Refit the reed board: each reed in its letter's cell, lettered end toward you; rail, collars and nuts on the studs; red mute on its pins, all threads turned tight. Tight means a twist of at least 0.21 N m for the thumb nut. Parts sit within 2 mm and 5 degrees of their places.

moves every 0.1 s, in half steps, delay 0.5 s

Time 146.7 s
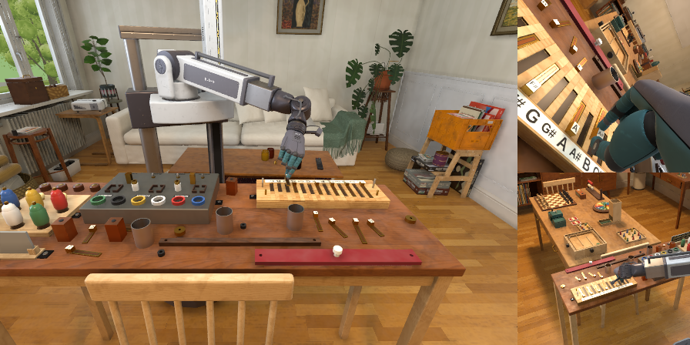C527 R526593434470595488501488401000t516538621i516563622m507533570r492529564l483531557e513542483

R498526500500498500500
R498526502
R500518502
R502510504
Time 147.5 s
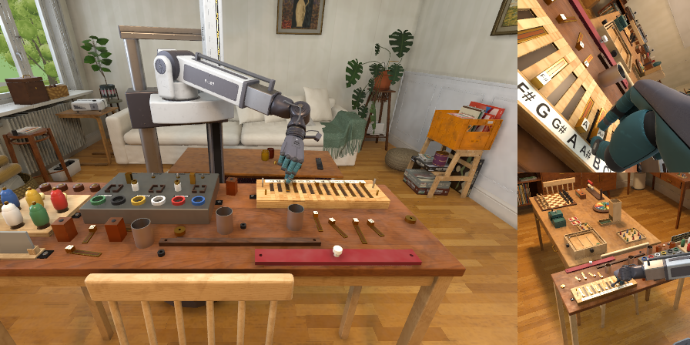C527 R526598434470595489502489401000t516538621i516563622m507533570r492529564l483531557e513545483

R490502497501500486500t501507498i501490498
Rt500503499i500497499r500500499
Rt499500500i500501500r500499500
Rt499499500r499500500
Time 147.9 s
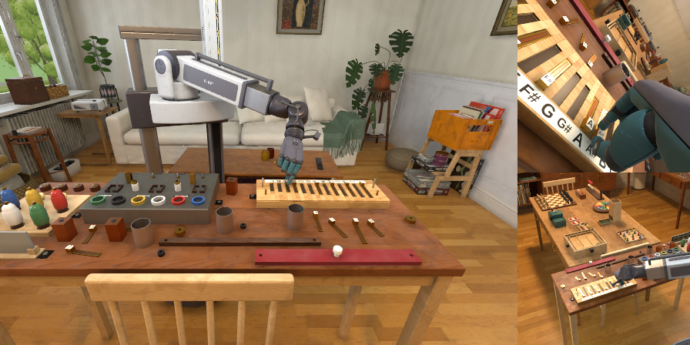C527 R527599435478597492501492400000t515539621i516563622m507533570r492529564l483531557e512545482

Ri500501500r500501500
Rt500499500i500501500r500501500
Rt500496500i500503500
Rr500500499
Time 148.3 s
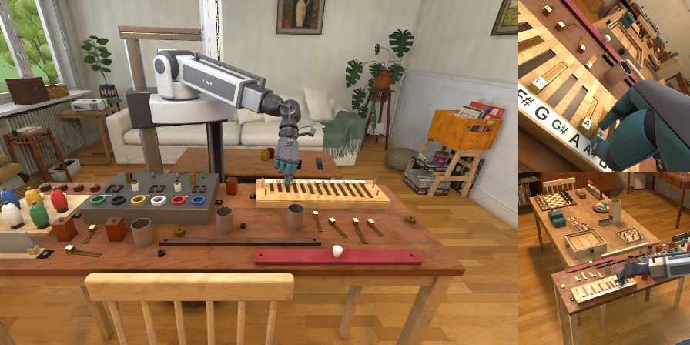C527 R526599435487599494501494400000t515538621i516564622m507533570r493529564l483531557e505544481

Rt500496500i500502500
Rt500496500i500499500
Rt500496501i500498500
Ri500497500
Ri500497500
hold
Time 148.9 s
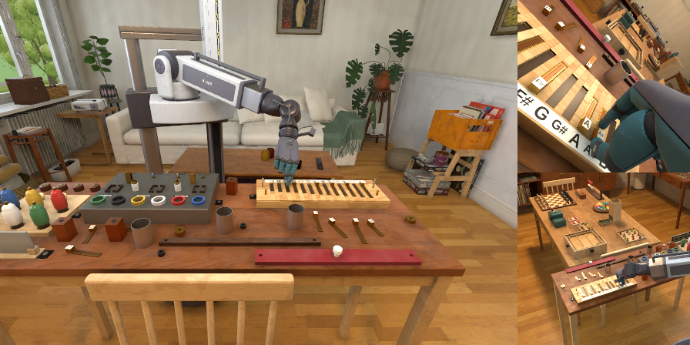C527 R526599434487599494501494400000t515536620i516567622m507533570r493529565l483531557e505544481

Rt499497501
hold
R498500502t500491502i500503500m500500503r499500503l500500502
R498496502t500486502i500505500m500502507l500500508
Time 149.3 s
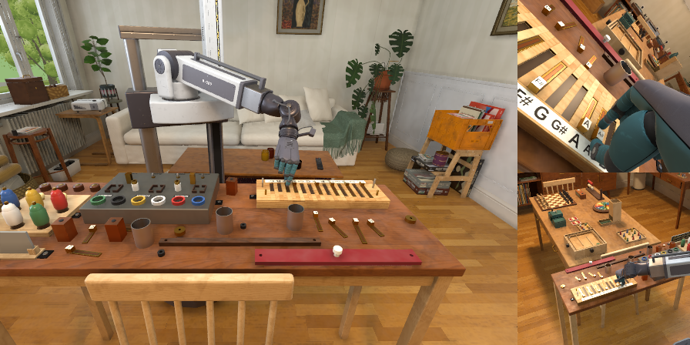C527 R526599434487599494501494400000t515534620i516566622m507533570r493529565l483531557e505544481

R498492502t500485502i499506500m500501507r499501510l500500505
R498490502t500491501m500503511l500501509
Rt500501500r499501507l500501504
Rm499502507r500501504l500501507
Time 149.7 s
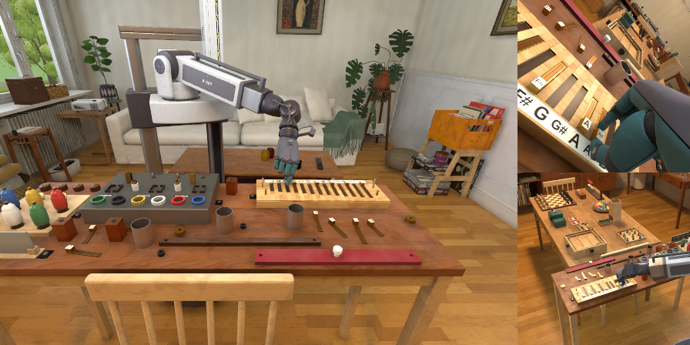C527 R526599434487599494501494400000t515534620i516564622m507533570r493529565l483531557e505544481

Rm499501505l500501502
Rm500501502l500501504
R498496502t500501500m500501502r500501501
R496474500
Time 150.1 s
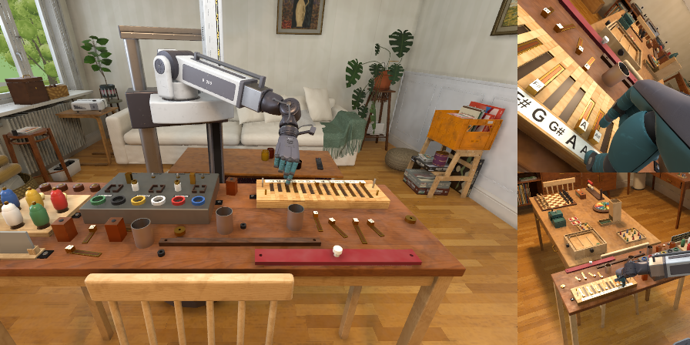C527 R526597434487599494501494400018t515519622i515570622m507535580r492530574l483531565e505543481

R489452493502498500500t500502500i500503501m500500501
R459454468504486498500t500502500i500500501
R427470440504474498500i500498500
R406486424504468498500t500506499i500494500m500500499r500499498
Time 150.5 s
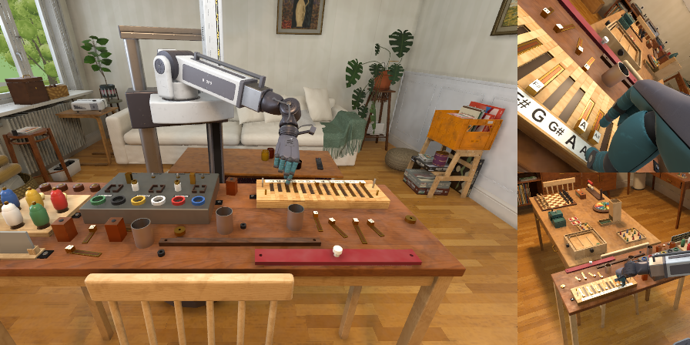C527 R526597434487599494501494400015t515523622i515570622m506536586r492531578l482532569e505543481

R400496419504466498500t500501500i500498500m499500500r500499499
R398500419504466496500m499500500
R396500421504466496500m500500501
R392500425502466498500
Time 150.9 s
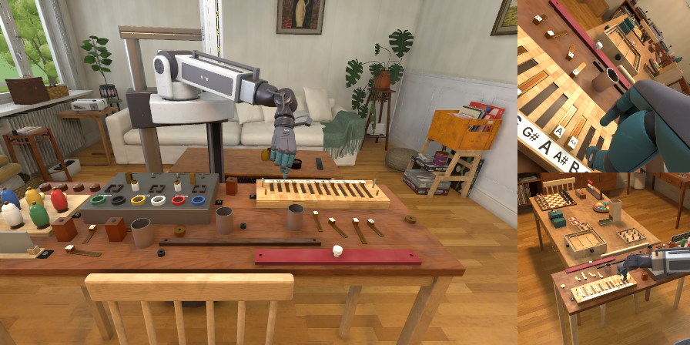C527 R520589429488599495508496400014t515525622i515572623m506536587r492532579l482532570e500536479

R387500432502466498500m501500500
R382500446500466498500
R377500455498466496500
R373502461498464496500
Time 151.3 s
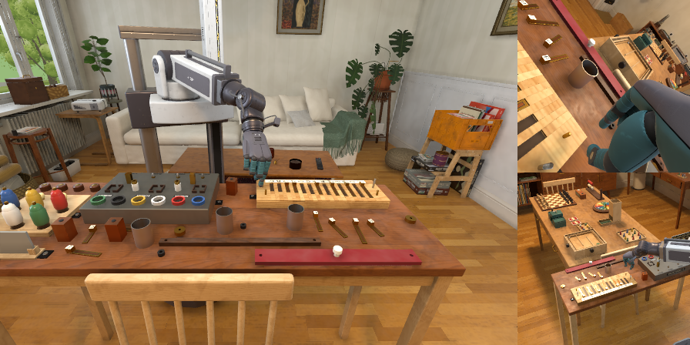C527 R500588412491600497533500405011t515527622i515569623m506536587r492531578l482532570e477533464

R375502463500464496500
R377502461500464496500
R377500457500464496500
R377500454500462498500
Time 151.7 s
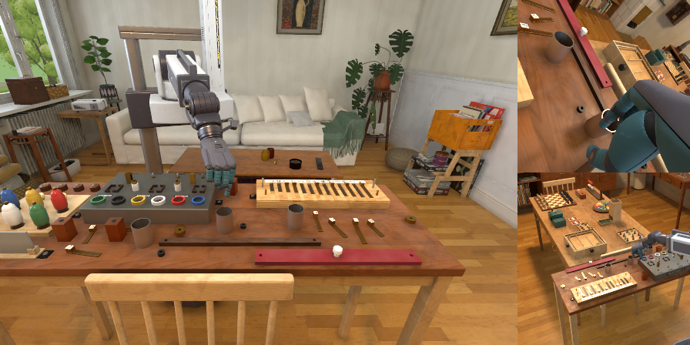C527 R475588398494600496555500417011t515526622i515569623m507536587r492531578l482532570e452533449

R378502450500462498500
R382502446502464498500
R382502442504466500500
R383502440504464500500
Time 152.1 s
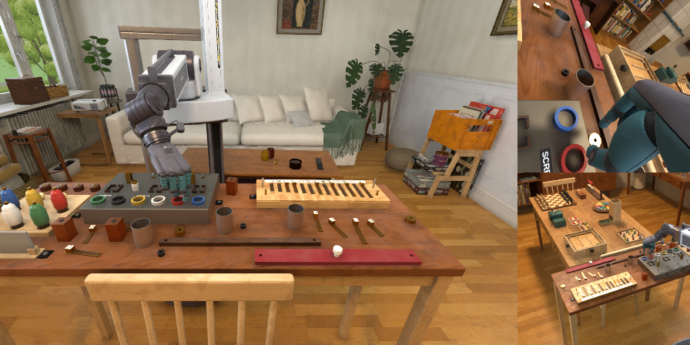C527 R449588389499600495575497434011t515526622i515569623m507536587r492531578l482532570e425534437

R386504442502464500500
R392514445502466500500
R404526450504472500500
R438540469502482502500
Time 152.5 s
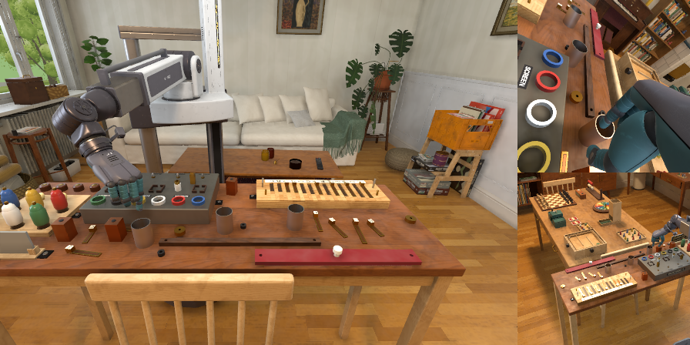C527 R423588377503600496590496457011t515526622i515569623m507536587r492531578l482532570e400534419

R475546488502492502500
R496530502
R500510502
hold
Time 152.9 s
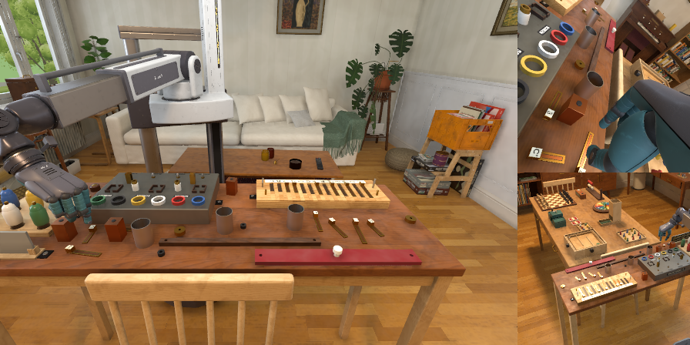C527 R400590364504600499598496481011t515526622i515569623m507536587r492531578l482532570e377536397

hold
hold
hold
hold
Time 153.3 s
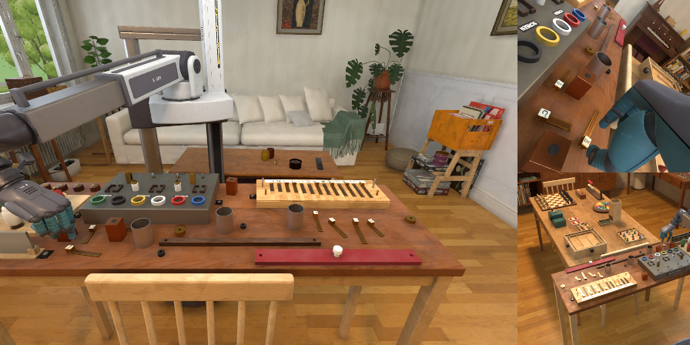C527 R394597361504600500599497487011t515526622i515569623m507536587r492531578l482532570e369542389

hold
R502520502498502500500
R502538504
R502542504500502500500
R500534502
R500520502
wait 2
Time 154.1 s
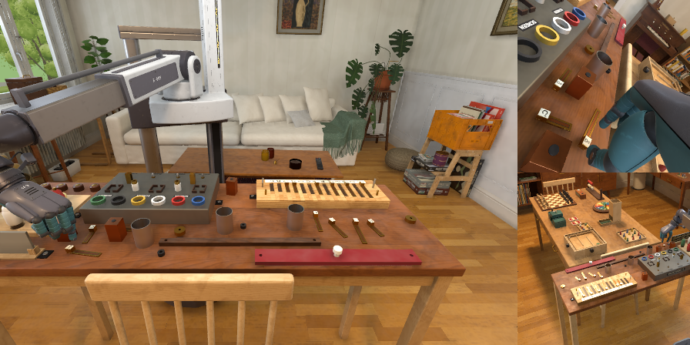C527 R394598361503600500599497486011t515526622i515569623m507536587r492531578l482532570e369544389

Rt500502500i500496500
Rt500506500i501493499
hold
Rt500505500
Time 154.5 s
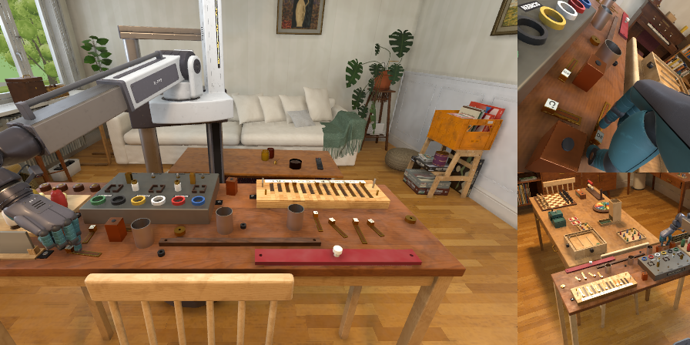C527 R395605361503600500599497485011t515526622i515569623m507536587r492531578l482532570e370550389

Rt500505500i500501500
Rt500505500
hold
Rt500505500i500501501
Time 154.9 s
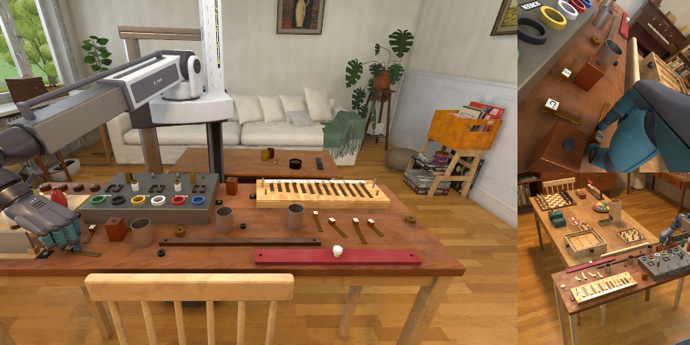C527 R395605361503600500599497485006t515530622i516564622m507536587r492531578l482532570e370550389

Rt500500499i500503501
Rt500505498i500499500m500500499r500500499
Rt501510495i501492498m500498496r500499496l501499497
Rt502516494i502485497l501499496
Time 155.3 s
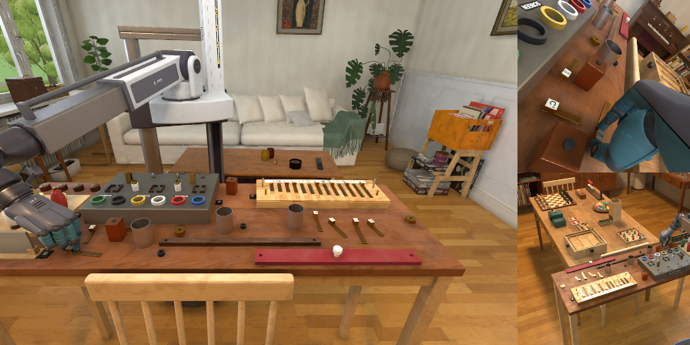C527 R395605361503600500599497486000t515535622i516564622m507536587r492531578l482532570e370550389

Rm500498496r500499496l502499496
Rt501514495m500498496r500499496l502499496
Rm500498496r500499496l501499496
Ri501488497m500498496r500499496l501499496
Rt502515494m500499496r500499496l501499496
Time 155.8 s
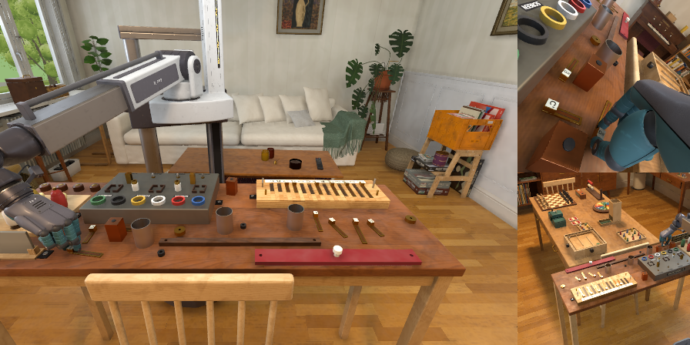C527 R395605361503600500599497486000t515538621i516565623m507536586r492531578l482532570e370550389

R500496502m500499496r500499496
R500474502m500499496r500499496l500500498
R506448504500502500500m500499496r500499496l500501498
R529426512498508500500m500499496r500499496
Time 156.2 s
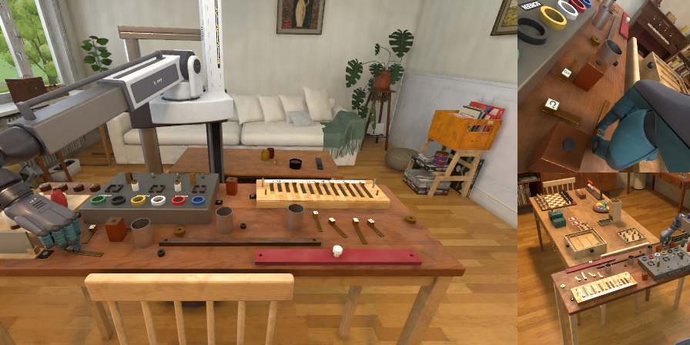C527 R395605361503600500599497486000t515539621i516563622m507534582r492530573l484531564e370550389

R558420525498514498500t501513495m500499496r500500496l500501499
R587446539498520498500m500499496l500501499
R608478547496524500500
R618494550496528500500m500500497r500501498
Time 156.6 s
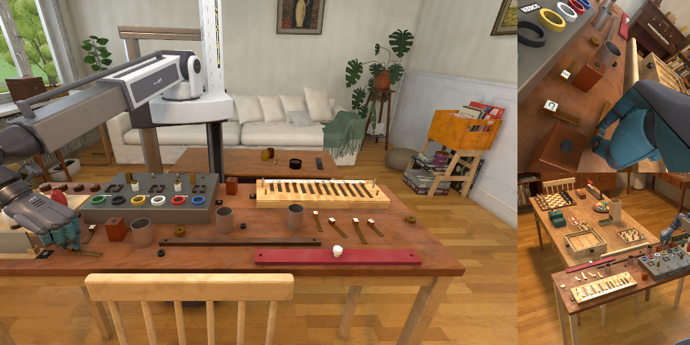C527 R395603361503600500599497486000t515540621i515564622m507533578r492528569l484530560e370548390

R620498552496528500500
R618500552496528500500
R618502552494528499500
R618502552494528498500
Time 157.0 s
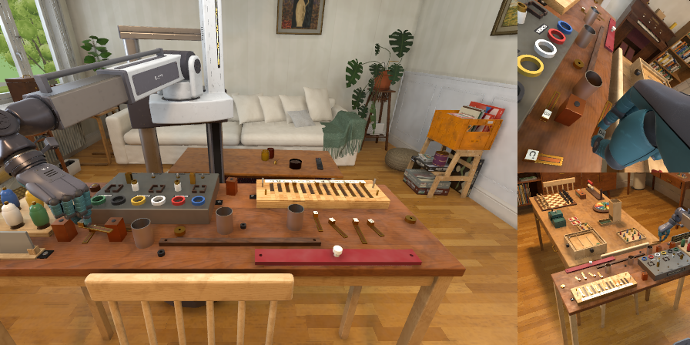C527 R406589366504600498597496476000t515540621i515565623m507532574r492528566l483531557e380535398

R618500550496528498500
R618500550496528500500
R618500550496526500500
R618500552496526500500
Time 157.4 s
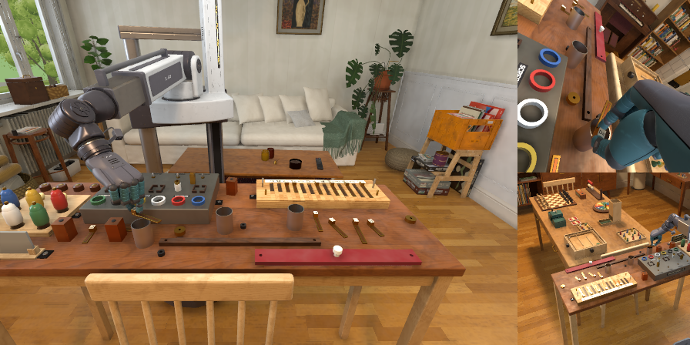C527 R432588377502600495590496457000t515540621i515565623m507532571r492529565l483531556e404534417

R618500550496528500500
R618500550496528502500
R618500550496528502500
R618502550496528500500
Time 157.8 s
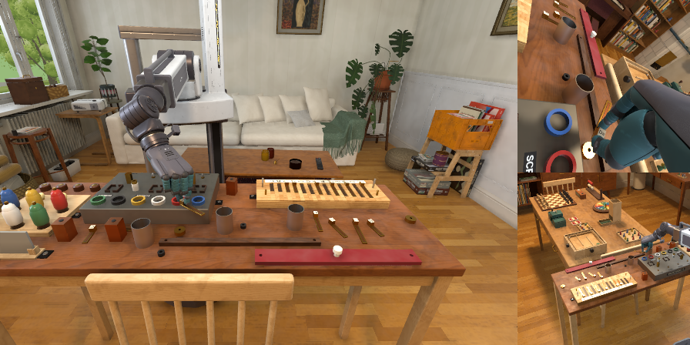C527 R457588387501600492579495439000t515540621i515565623m507532571r492529565l483531556e427534434

R618502550496528500500
R618500550496528500500
R618500550496528500500
R616500550498528500500
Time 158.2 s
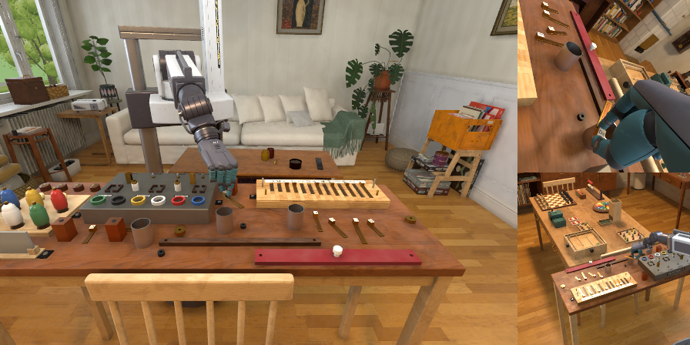C527 R483588398497599489565494424000t515540621i515565623m507532571r492529565l483531556e452534449

R616500548498528502500
R616500548498528502500
R618500550498528502500
R618500550500528502500
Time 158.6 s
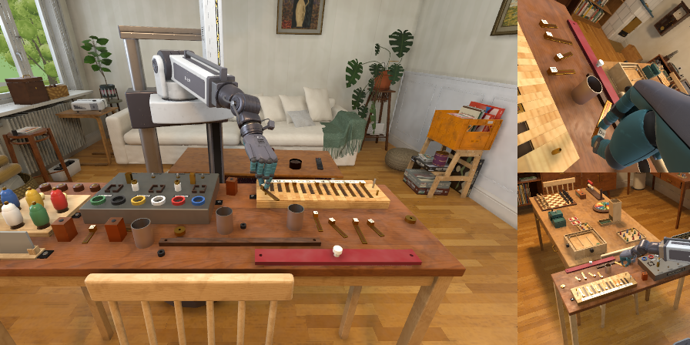C527 R509588409494599487548492413000t515540621i515565623m507532571r492529565l483531556e477535461

R618500548500526502500
R615502546498526502500
R603508543498524502500
R570524530500516502500
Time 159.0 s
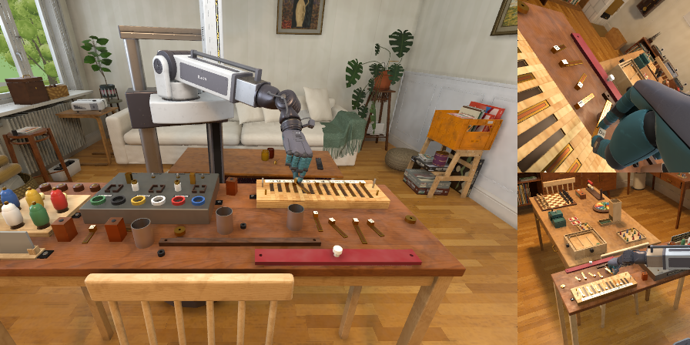C527 R534588420489599487529490405000t515540621i515565623m507532571r492529565l483531556e506536470

R533538517500508500500
R509528507
hold
hold
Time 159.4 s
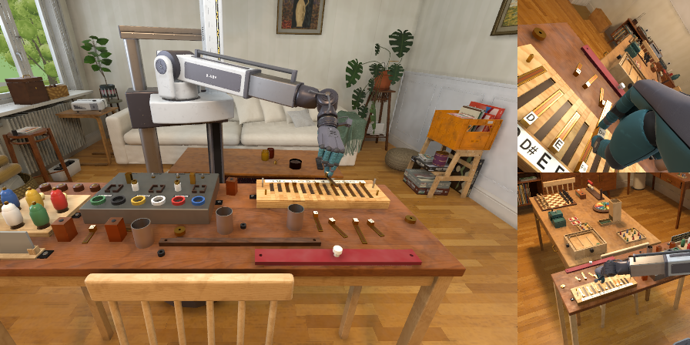C527 R560588431485598488509489401000t515540621i515565623m507532571r492529565l483531556e537537478

hold
hold
hold
R496500502
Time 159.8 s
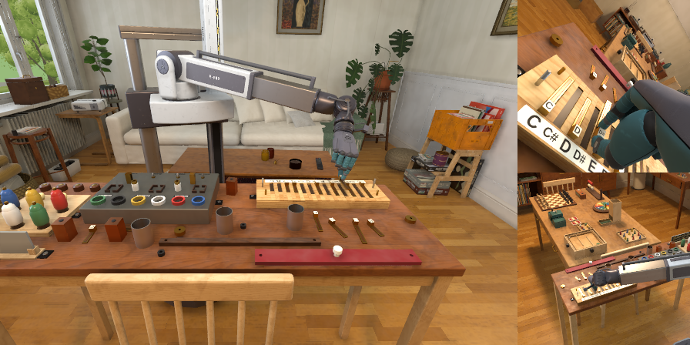C527 R570594435483598489501489401000t515540621i515565623m507532571r492529565l483531556e550542481

hold
R496500502
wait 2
R498512504502500498500
R498526506504498496500
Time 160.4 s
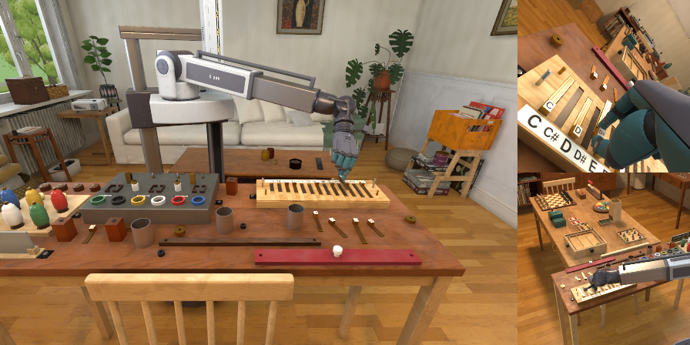C527 R570594435483598489501489401000t515540621i515565623m507532571r492529565l483531556e549542481

R498526504
R500516504
R501508506
R503504508502500496500
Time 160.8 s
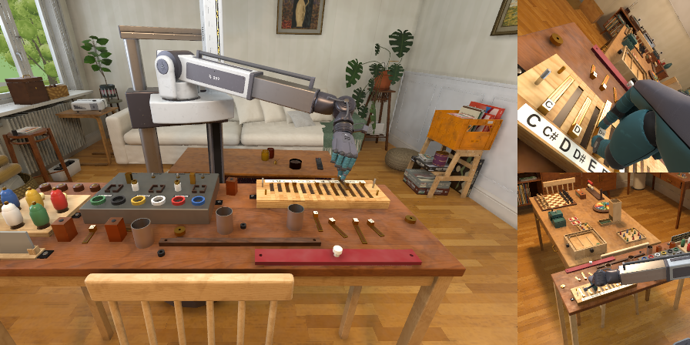C527 R570594435484598489501489401000t515540621i515565623m507532571r492529565l483531556e549542481

R498502504506500482500
R492502499511500469500
R488502497508500473500
R492502497t502509497i502489498m500500499r500500498
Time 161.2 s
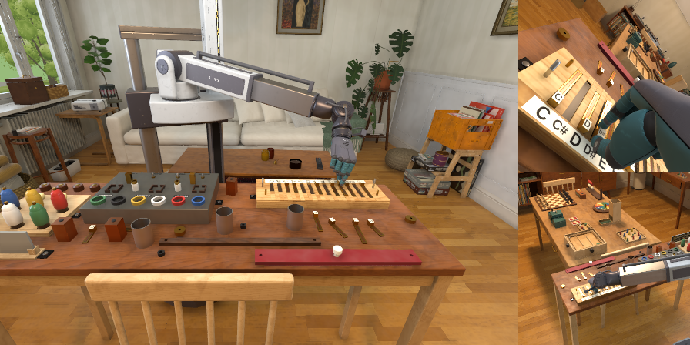C527 R570599436485598491502491400000t515540621i515565623m507532571r492529565l483531556e548545480

R494502499500500496500t500503499i500496500r500500499
Rt499500500i500501500m500500501r500500501
Rt499499500m500500501r500500501
Ri500501500
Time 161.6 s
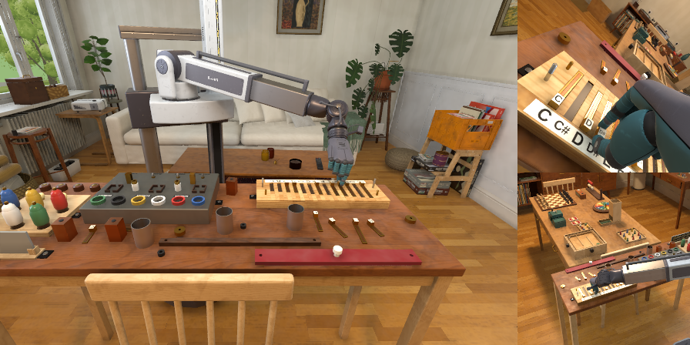C527 R570599436499600496501496400000t515541621i515565623m507532571r492529565l483531556e543544479

Rt499499500i500501500r500500499
Rt499497500i500504500r500500499
Rt500491500i500506500m500501503r500500503l500499503
Rt500485500m500502506l499500504
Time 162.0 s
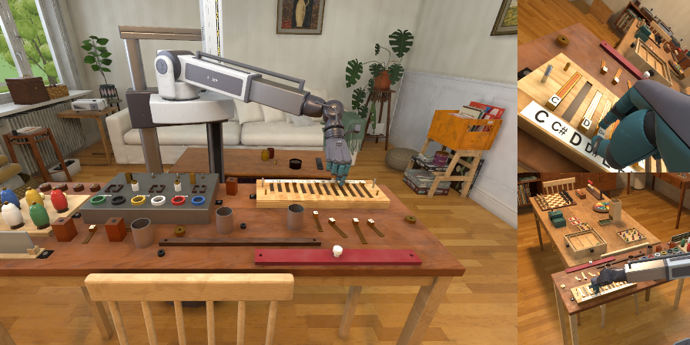C527 R569599436503600497501497400000t515539621i515566623m507532571r492529565l483531557e540544479

Rt500483501m500501506r499502509l499500509
Rt500485501i499500500m500500508l500500506
Rt500489501i500499500m500501507r499502508l500501507
Rt500492501i500498500m500501506r500501503l500501506
Ri500497500r500501503
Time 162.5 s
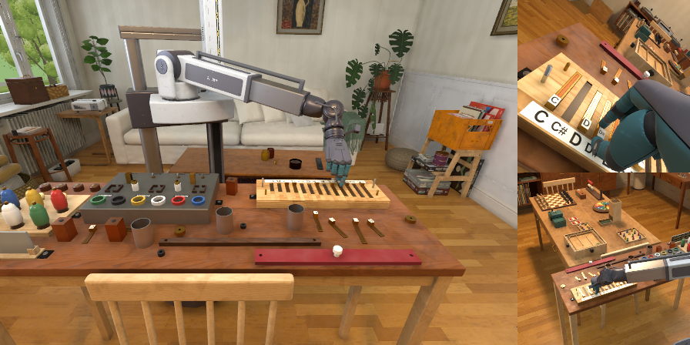C527 R569599436503600497501497400000t515537621i515570623m507533572r493529566l483531557e540544479

Rm499501503
Rt500497502l500501502
Rt499498502m500501502
Rm500501502
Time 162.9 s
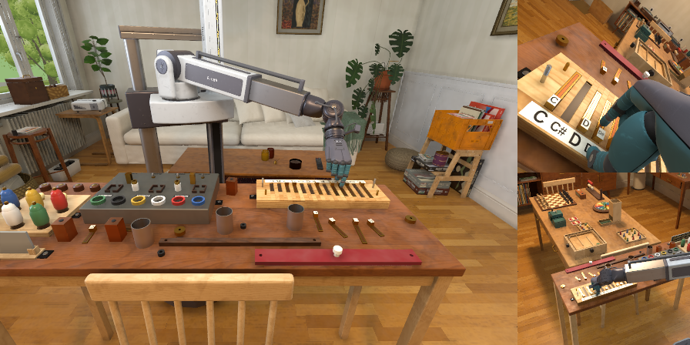C527 R569599436503600497501497400014t515524621i515572623m507534581r492530575l482531565e540544478

Rt499499501
Rt499499501
Rt499500501
hold
